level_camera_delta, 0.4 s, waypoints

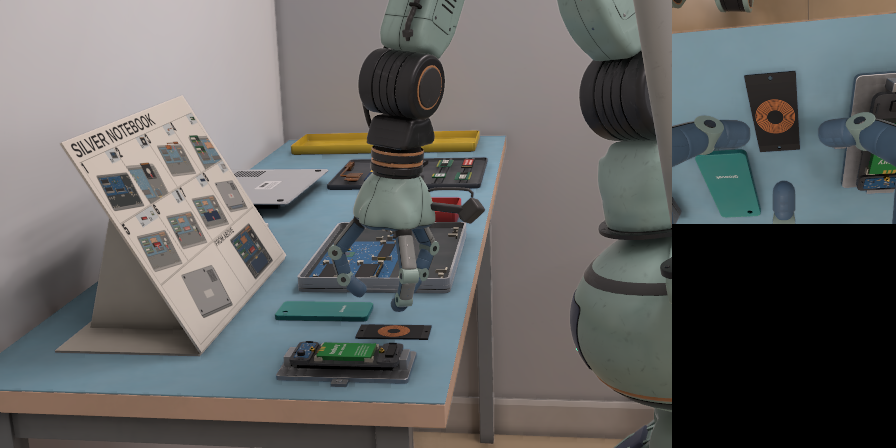R 42 385 1167, -10 99 3, -71 -5 -70, 55, tips 0 -35 137, 31 18 137, -31 18 137. Base. Camera 435, -1 24 97, 100 5 0

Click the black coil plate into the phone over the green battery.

R504504510500492500501t500500500i500500500m500500500 B499500500
